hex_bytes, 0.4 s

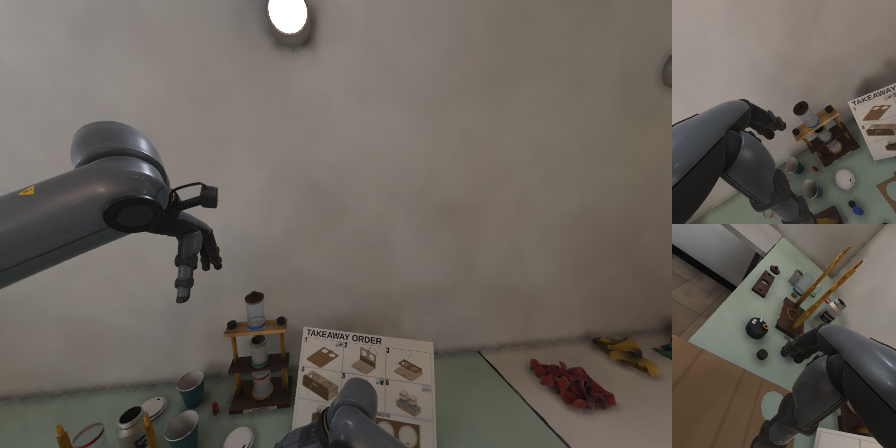R -72 613 315, -3 100 0, -100 -3 4, 96, tips 17 -13 122, 29 106 123, 6 107 125, -18 107 121. L -245 183 369, 0 100 0, 16 0 -99, 96, tips 17 13 122, 29 -106 123, 6 -107 125, -18 -107 121. Base. Head -9 13. Camera 1582, 0 23 97, 100 0 0

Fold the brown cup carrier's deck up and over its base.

7FD8128038008008000008008008008008008008008008008008008007F1804801800800800000800800800800800800800800800800800800809800780800800
